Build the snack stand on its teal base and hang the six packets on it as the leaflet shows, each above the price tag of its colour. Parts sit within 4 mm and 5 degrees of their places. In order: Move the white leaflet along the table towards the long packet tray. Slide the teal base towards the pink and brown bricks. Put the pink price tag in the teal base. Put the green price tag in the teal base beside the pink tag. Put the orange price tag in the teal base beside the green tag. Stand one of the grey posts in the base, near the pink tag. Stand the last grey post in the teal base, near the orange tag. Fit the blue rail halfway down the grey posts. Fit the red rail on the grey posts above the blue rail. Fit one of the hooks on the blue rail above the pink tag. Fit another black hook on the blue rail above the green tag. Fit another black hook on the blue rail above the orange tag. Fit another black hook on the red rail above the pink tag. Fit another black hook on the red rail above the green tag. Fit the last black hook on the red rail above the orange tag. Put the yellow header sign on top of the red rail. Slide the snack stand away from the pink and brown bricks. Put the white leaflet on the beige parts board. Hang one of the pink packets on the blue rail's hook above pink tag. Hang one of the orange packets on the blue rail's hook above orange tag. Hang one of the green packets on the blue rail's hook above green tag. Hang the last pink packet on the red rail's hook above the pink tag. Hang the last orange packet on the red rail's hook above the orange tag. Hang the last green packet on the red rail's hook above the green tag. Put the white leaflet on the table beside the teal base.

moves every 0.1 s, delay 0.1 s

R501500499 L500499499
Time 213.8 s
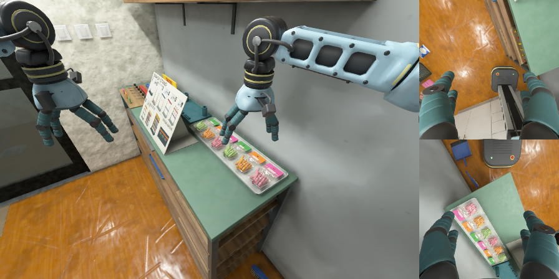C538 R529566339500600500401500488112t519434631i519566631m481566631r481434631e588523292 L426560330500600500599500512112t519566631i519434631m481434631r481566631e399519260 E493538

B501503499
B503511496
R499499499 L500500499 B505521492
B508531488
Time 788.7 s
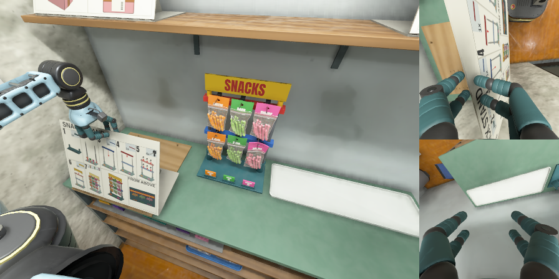C542 R632566279530585544418499557073t518456631i519545631m481544631r481455631e625552187 L409596357501600503457504410018t519485616i519451631m481457631r481493618e389548281 E528542

Lt500499501
hold
hold
Lt500502502i500502500m500501500r500499499
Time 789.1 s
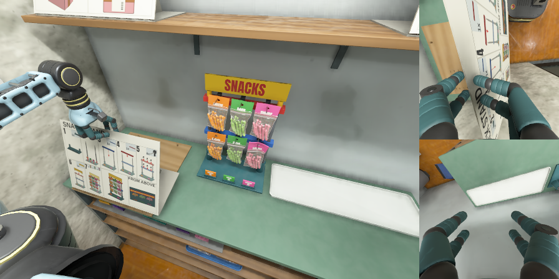C542 R632566279530585544418499557073t518456631i519545631m481544631r481455631e625552187 L409596357502600503457504410017t519484617i519451631m481457631r481493618e390548282 E528542

Li500517500m500514500r500495494
Lt500499498m500511501
Lt500494491i500516500m500511501
Li500513500m500510501
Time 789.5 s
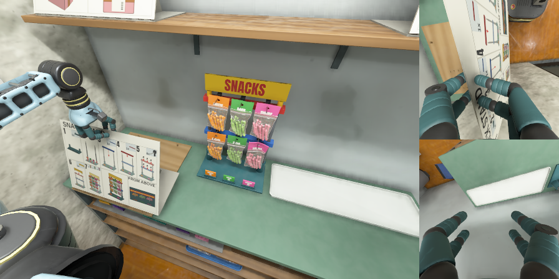C542 R632566279530585544418499557073t518456631i519545631m481544631r481455631e625552187 L409596357502600503457504410005t519485617i519464632m481467632r481489614e390548282 E528542

Li500512500m500510501
Lt500498497i500512500m500511500
Li500512499m500511499
Li500512499m500512499
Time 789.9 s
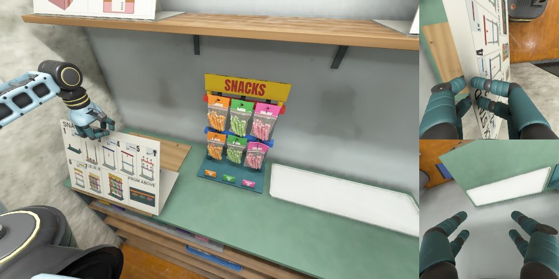C542 R632566279530585544418499557073t518456631i519545631m481544631r481455631e625552187 L409596357501600503457504410000t519482611i519471632m481477632r481488613e390548282 E528542

Lt500497497i500510499m500512498
Lm500513497r500498499
Lm500512497r500497498
hold
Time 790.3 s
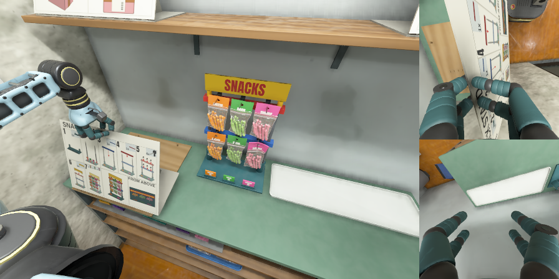C542 R632566279530585544418499557073t518456631i519545631m481544631r481455631e625552187 L409596357502600503457504410000t519483612i519473633m481480633r481489613e390548282 E528542

hold
hold
hold
L500494499497500501500
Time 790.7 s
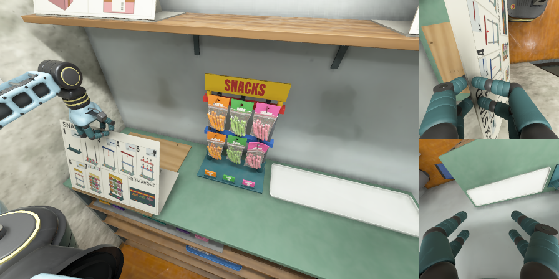C542 R632566279530585544418499557073t518456631i519545631m481544631r481455631e625552187 L409596357501600503457504410000t519483612i519473633m481480633r481489613e390548282 E528542

L500488499495500501500
L500482500494501502500
L500480499494501502500
L501480499494501502500r500498498
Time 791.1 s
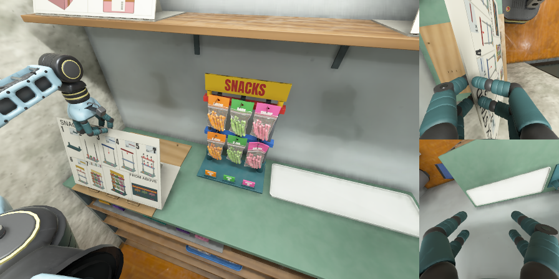C542 R632566279530585544418499557073t518456631i519545631m481544631r481455631e626552186 L409592357500600497457498410000t519483612i519473633m481479633r481490614e391549284 E528542

L501482498494500502500r500496496
L500488498r500495495
L500493499498500501500r500493494
Lr500491493
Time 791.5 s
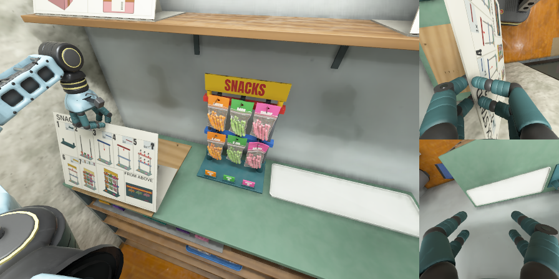C542 R632566279530585544418499557073t518456631i519545631m481544631r481455631e625552186 L409587357498600491457491410000t519483612i519473633m481480633r481490614e393550289 E528542

Lr500491492
hold
hold
hold
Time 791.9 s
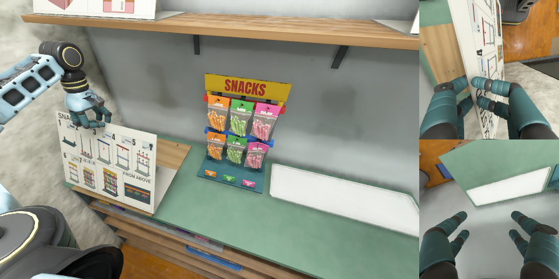C542 R632566279530585544418499557073t518456631i519545631m481544631r481455631e625552186 L409586357498600491456491410000t519483612i519473633m481479633r481488613e393550290 E528542

L510499495
L520499492
L532499488
L541498485
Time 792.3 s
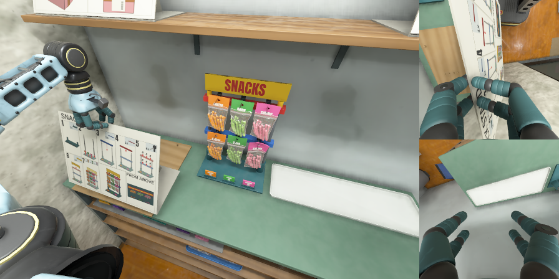C542 R632566279530585544418499557073t518456631i519545631m481544631r481455631e626552186 L414587356498600491456491410000t519483612i519473633m481478634r481488613e393550289 E528542

L549499482
L554499481
L557499480
L558499480
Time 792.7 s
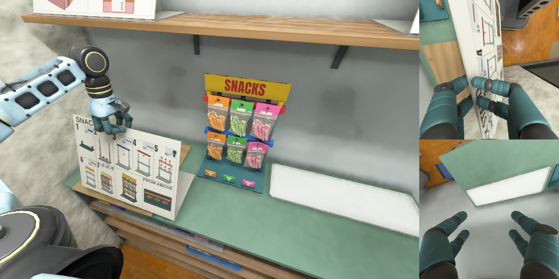C542 R632566279530585544418499557073t518456631i519545631m481544631r481455631e625552187 L431587350497600492456491410000t519483612i519473633m481478634r481488613e394550291 E528542

L558499480499500499500
L557499480
L557499479
L557499479e522505528
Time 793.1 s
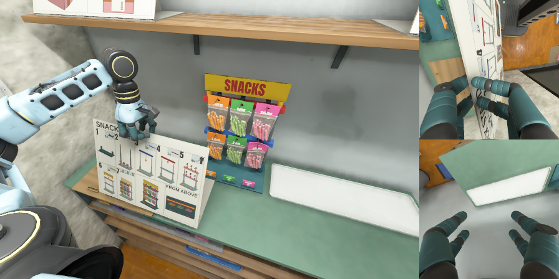C542 R632566279530585544418499557073t518456631i519545631m481544631r481455631e625552187 L452587344497600491456491410000t519483612i519473633m481478634r481488613e398552298 E528542

L558499480e526504530
L558499480
L558499480
L557499480
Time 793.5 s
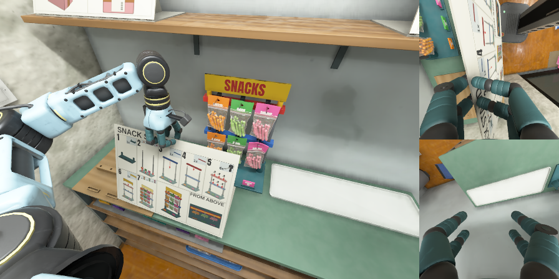C542 R632566279530585544418499557073t518456631i519545631m481544631r481455631e625552186 L473587337497600491456491410000t519483612i519473633m481478634r481488613e407554308 E528542

L557499480
L556500480e543495525
L554500481e542493521
L552501483e541490518
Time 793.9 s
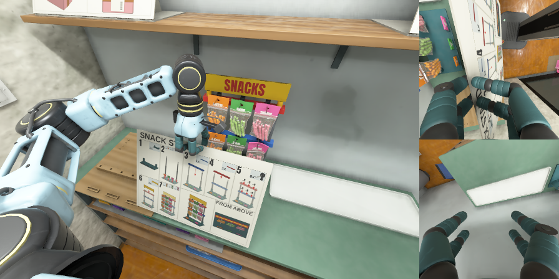C542 R632566279530585544418499557073t518456631i519545631m481544631r481455631e625552186 L493588330497600491456490411000t519483612i519473633m481478634r481487613e421555318 E528542

Re500499500 L549503484e541490514
L546504486500499499500e539491511
L543505487e539497509
L541506489e540502507
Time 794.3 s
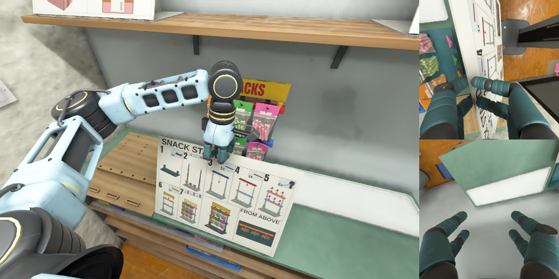C542 R632566279530585544418499557073t518456631i519545631m481544631r481455631e625552186 L511589325497599490457490410000t519483612i519473633m481478634r481487612e436551324 E528542

L539507489e538503505
L538508490e537503503
L538508490e537502501
L538508490e537502500
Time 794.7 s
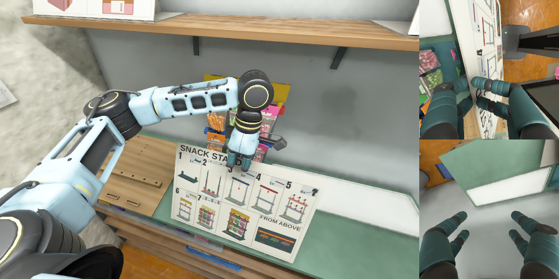C542 R632566279530585544418499557073t518456631i519545631m481544631r481455631e625552186 L525593322497599490457490410000t519483612i519473633m481478634r481487612e450553326 E528542

L535508491e534502498
L531508492e530502497
L521509494e520502497
L511510498
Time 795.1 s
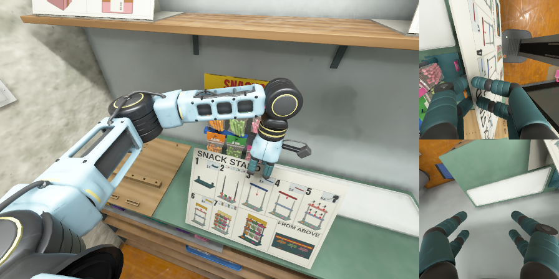C542 R632566279530585544418499557073t518456631i519545631m481544631r481455631e624552186 L538596319497599490457490410000t519483612i519473633m481478634r481487612e462553325 E528542

L504510503
L501508507
L502506510
L502505511
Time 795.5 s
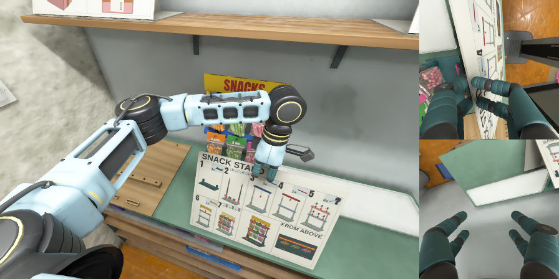C542 R632566279530585544418499557073t518456631i519545631m481544631r481455631e625552186 L540599320497600491457490410000t519483612i519473633m481478634r481487612e466554325 E528542

L503505511
L502505511
L502505510
L501504509
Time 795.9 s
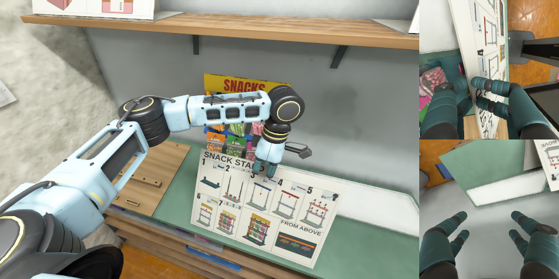C542 R632566279530585544418499557073t518456631i519545631m481544631r481455631e624552186 L542602325497599490457490410000t519483611i519473633m481478634r481487612e467555325 E528542

L501502506
L500501503
hold
hold
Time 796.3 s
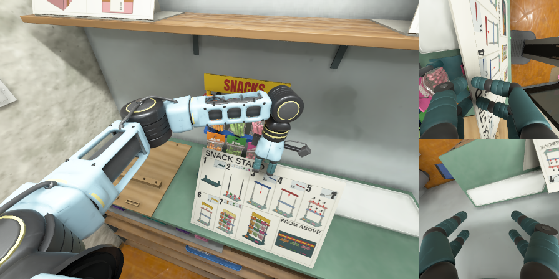C542 R632566279530585544418499557073t518456631i519545631m481544631r481455631e624552186 L543603327497599490457490410000t519483611i519473633m481478634r481487612e468555324 E528542

L498499499
hold
hold
hold
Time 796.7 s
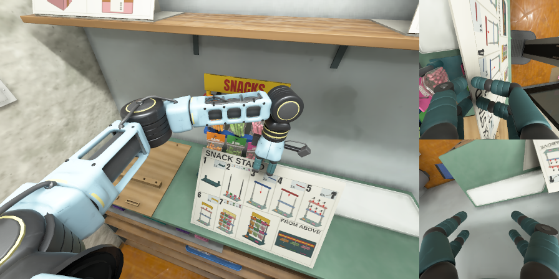C542 R632566279530585544418499557073t518456631i519545631m481544631r481455631e624552186 L543603327497599490457490410000t519483611i519473633m481478634r481487612e468555324 E528542

hold
L497499500
hold
hold
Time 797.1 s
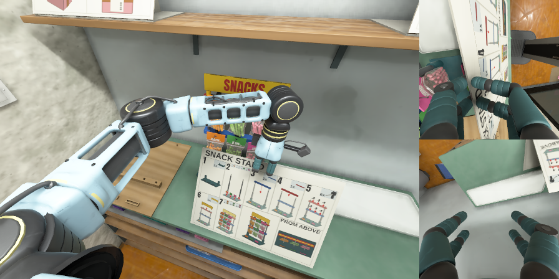C542 R632566279530585544418499557073t518456631i519545631m481544631r481455631e624552186 L542603327497600490457490410000t519483611i519473633m481478634r481487612e468555324 E528542

hold
L498500499
hold
hold
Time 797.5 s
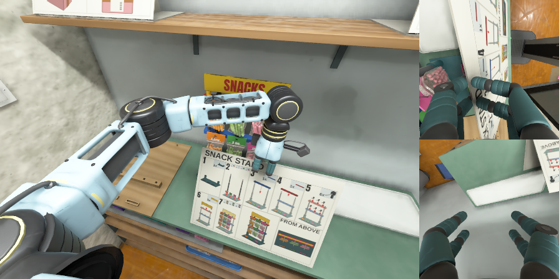C542 R632566279530585544418499557073t518456631i519545631m481544631r481455631e624552186 L542603327498600490457490410000t519482611i519473633m481478634r481487612e467556325 E528542

hold
hold
hold
Lt500508508i500487500m500488500r500505506
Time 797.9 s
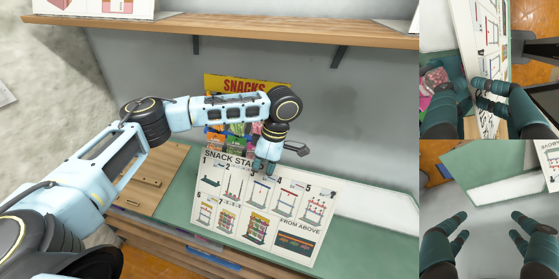C542 R632566279530585544418499557073t518456631i519545631m481544631r481455631e624552186 L542603327498600490457490410000t519482611i519473633m481478634r481487612e467556325 E528542

Lt500516513i500483500m500483501r500507507
Lt500522516i500483500m500483501r500509508
Lt500506505i500483499m500483500r500506506
Lt500493496i500489498m500490498r500501502
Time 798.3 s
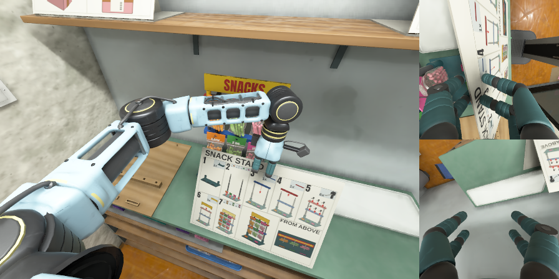C542 R632566279530585544418499557073t518456631i519545631m481544631r481455631e625552186 L542603327498600491457490410025t519499625i519458633m481464635r481493618e467556325 E528542

Lt500487492i500495498m500494497
Lt500490494r500498499
Lt500495496m500500498
Lt500497498
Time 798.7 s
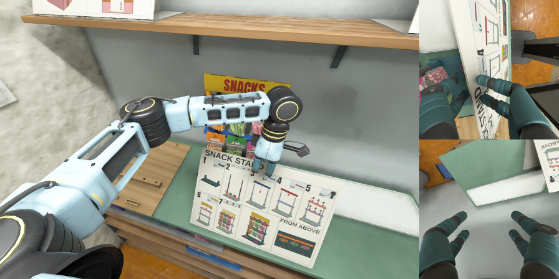C542 R632566279530585544418499557073t518456631i519545631m481544631r481455631e625552186 L542603327498600491457490410020t519487618i519451631m481456632r481493619e467556325 E528542

hold
hold
hold
hold
